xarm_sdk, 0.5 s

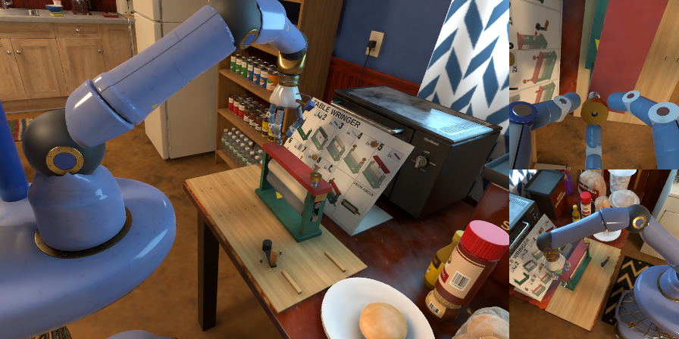R 601 195 222, 0 0 -100, -95 30 0, 34, tips 0 -25 147, 21 13 146, -22 12 146. Base. Camera 101 -522 606, 44 74 -51, 88 -46 9
arm.set_servo_cartesian([600.9, 194.8, 222.2, 179.9, 0.1, -107.6])
arm.set_gripper_position(202)
arm.move_thumb(0.0, -24.8, 146.6)
arm.move_index(21.4, 12.7, 146.4)
arm.move_middle(-21.7, 12.2, 146.3)
base.move(0.0, 0.0, 0.0)

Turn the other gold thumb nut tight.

arm.set_servo_cartesian([600.8, 195.0, 222.0, 180.2, 0.2, -62.6])
arm.set_gripper_position(147)
arm.move_thumb(0.0, -19.5, 146.6)
arm.move_index(17.4, 9.7, 146.4)
arm.move_middle(-17.7, 10.2, 146.3)
base.move(0.2, -0.2, 0.0)
